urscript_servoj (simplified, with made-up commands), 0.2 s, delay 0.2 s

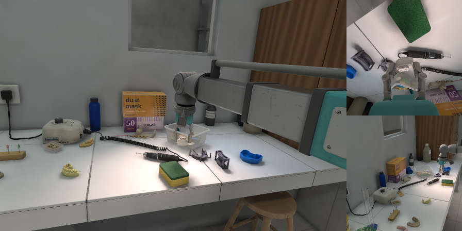R joints 79 105 151 -3 -86 32, 186 -738 105, -3 -8 -100, 93 -36 0, 36. Torso joints 579. Camera 427 -108 377, -29 -92 -27, -96 29 6
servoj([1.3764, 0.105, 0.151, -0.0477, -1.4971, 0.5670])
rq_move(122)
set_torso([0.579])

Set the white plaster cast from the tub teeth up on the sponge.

servoj([1.2989, 0.083, 0.129, -0.0821, -1.5103, 0.9141])
rq_move(155)
